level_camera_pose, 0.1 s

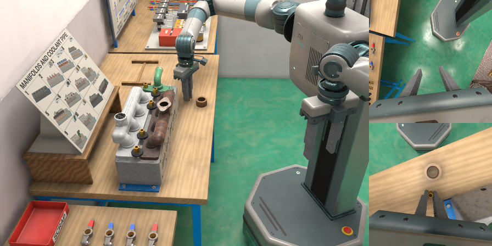R -27 951 1462, 0 100 0, -57 0 -82, 16. L 324 681 766, 0 100 0, 95 0 31, 58. Base. Camera 970, -3 60 80, 100 4 0
R493738616500600500443500418016 L581670441500600500595500531058 B500500500

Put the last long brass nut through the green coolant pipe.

R493730616500600500449501414000
